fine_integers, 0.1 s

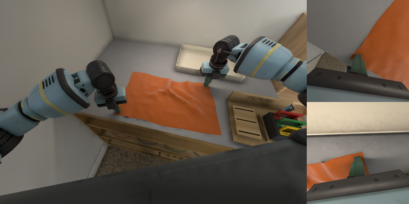R 579 -366 14, 1 0 -100, -25 -97 0, 0. L 495 100 14, -1 -1 -100, 1 -100 1, 0. Base. Head -10 55. Camera 192 -12 477, 56 -10 -82, -17 -98 0
57858,-36598,1367,-31123,4009,-72,0,49505,9970,1374,31320,162,-144,0,0,0,0,-1735,9614

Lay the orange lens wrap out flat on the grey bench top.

57430,-39035,1018,-30955,5161,-17,0,49346,10105,1075,31356,172,-222,2,-28,-4,-4,-1729,9611
